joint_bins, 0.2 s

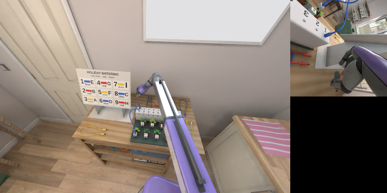R joints -26 94 288 48 -98 -132, 670 460 1068, 17 44 -88, -90 44 5, 7, tips 18 29 104, 18 66 105, 6 36 87, -8 32 78, -18 32 70. Torso joints 700. Base. Head 18 43. Camera 36 199 1686, 70 23 -68, 31 -95 0

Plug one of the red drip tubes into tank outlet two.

129 123 133 130 114 100 19 128 128 128 128 128 128 128 128 128 128 128 128 128 128 128 128 128 128 128 128 128
